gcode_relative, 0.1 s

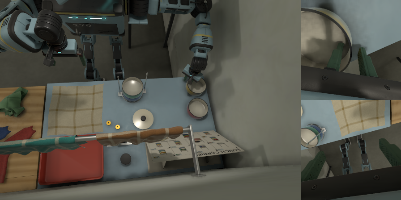R 429 -55 398, 0 0 -100, 0 -100 0, 110. L 333 571 32, -1 0 -100, -64 -77 0, 31. Base. Camera 872 187 1106, -35 11 -93, 6 99 10

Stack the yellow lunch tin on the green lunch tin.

T2 G91 G1 X0.6 Y-0.3 Z-0.4
